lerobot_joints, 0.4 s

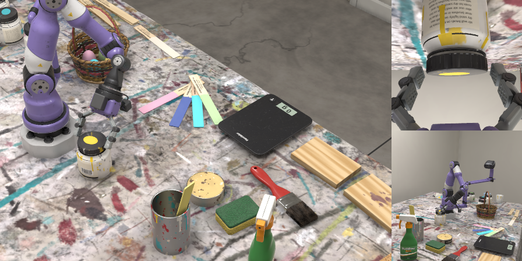R joints -18 10 140 52 52 98, 139 -105 95, -31 -62 -72, 89 -45 0, 82. Camera 461 -1284 1173, -4 75 -66, 100 6 0
{"j1.pos": -18.1, "j2.pos": 9.9, "j3.pos": 139.8, "j4.pos": 52.5, "j5.pos": 51.9, "j6.pos": 98.1, "grip.pos": 99}

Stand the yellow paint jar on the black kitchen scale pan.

{"j1.pos": -18.1, "j2.pos": 9.9, "j3.pos": 139.8, "j4.pos": 52.4, "j5.pos": 51.8, "j6.pos": 98.2, "grip.pos": 51}
